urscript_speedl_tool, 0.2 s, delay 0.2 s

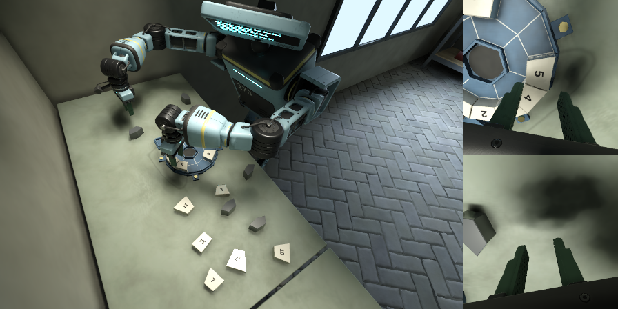R -425 694 793, 0 100 -1, -66 0 75, 33. L -162 690 523, -1 100 1, -33 0 -95, 45. Base. Camera 768, 6 78 63, 100 -8 0

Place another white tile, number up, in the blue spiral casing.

speedl(in_tool([0.000, 0.000, 0.000, 0.00, 0.00, 0.00]), a=5) # right
rq_move(178) # right
speedl(in_tool([0.000, 0.000, 0.000, 0.00, 0.00, 0.00]), a=5) # left
rq_move(151) # left
set_base([0.030, 0.131, -0.29])
